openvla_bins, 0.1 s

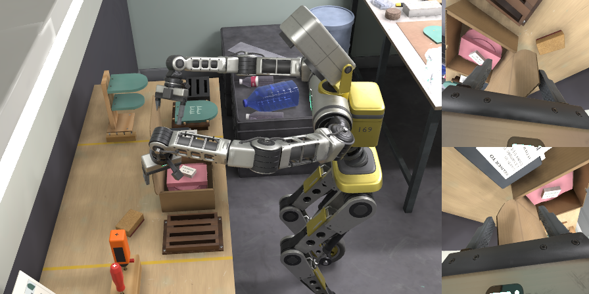R -197 -102 1850, -16 98 10, 94 18 -28, 82. L -188 91 1574, -11 53 84, -91 29 -30, 83. Base. Camera 1277, -4 -77 -64

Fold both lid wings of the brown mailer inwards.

128 128 128 128 128 129 191 128 128 128 128 128 128 192 128 128 128
